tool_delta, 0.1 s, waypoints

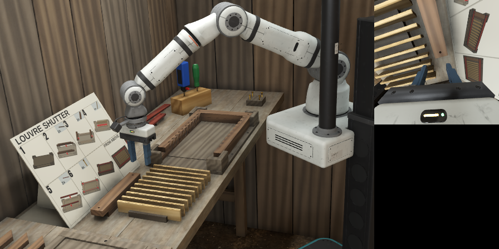R -200 686 1480, 0 100 1, -84 0 55, 48. Base. Camera 769, -3 36 93, 100 7 0

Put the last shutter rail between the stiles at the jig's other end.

R533501502500501492500 B501500500
